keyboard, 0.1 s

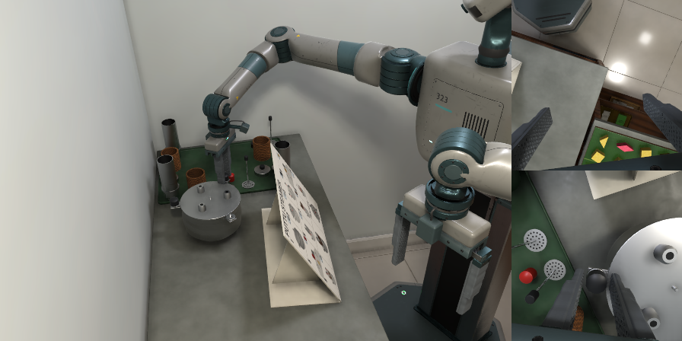R -155 921 1277, 0 100 -1, -39 -1 -92, 37. L 270 651 565, 0 100 0, 57 0 -82, 128. Base. Camera 1050, -3 58 82, 100 5 0

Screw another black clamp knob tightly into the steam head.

R> q12
